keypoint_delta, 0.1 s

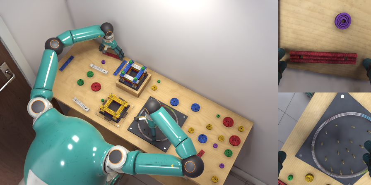R 32 1491 611, 0 100 0, -11 0 99, 126, tips 0 -74 145, 12 73 146, -12 73 146. L -201 1587 1136, 0 100 3, -92 -1 40, 126, tips 0 73 145, 12 -72 146, -12 -72 147. Base. Camera 1612, -2 88 48, 100 2 0

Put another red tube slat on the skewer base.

R500500500t500499500i500500500m500500500 L500509500500501500500501500t500500500i500500500m500500500 B500500500
